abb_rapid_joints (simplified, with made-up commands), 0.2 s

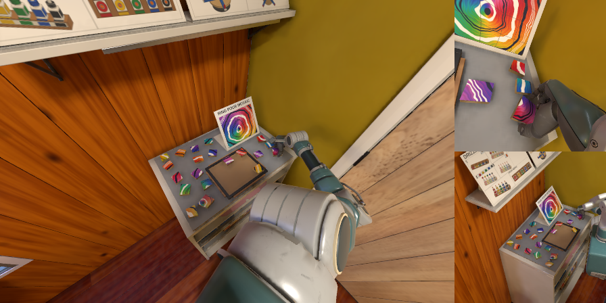R joints -34 38 52 80 43 -50 9, 217 -708 895, 1 -1 -100, 61 -79 2, 41, tips 15 9 124, 15 85 126, 6 44 74, -10 40 66, -21 39 59. Torso joints 838. Base. Head -53 49. Camera 97 -69 1557, 40 -52 -76, -80 -60 0
MoveAbsJ [-33.6,38.3,52.1,80.4,43.1,-49.8,9.2], v10, fine, tool0;
g_MoveTo 40.5;
Set_thumb [15.0,8.9,124.5];
Set_index [14.8,85.1,125.7];
Set_middle [6.4,43.8,74.3];
Set_ring [-9.7,40.2,65.8];
Set_little [-21.1,38.7,59.2];
Set_torso [838.3];
Set_base [0.0,0.0,0.0];
Set_head [-52.9,49.0];

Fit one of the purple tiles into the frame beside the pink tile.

MoveAbsJ [-33.0,38.1,51.3,79.3,42.9,-48.8,8.8], v50, fine, tool0;
g_MoveTo 40.8;
Set_thumb [14.9,9.0,124.5];
Set_index [14.8,84.9,125.7];
Set_middle [6.4,43.8,73.6];
Set_ring [-9.8,40.0,65.1];
Set_little [-20.9,38.8,58.4];
Set_base [-0.2,0.0,0.0];
Set_head [-52.9,48.9];
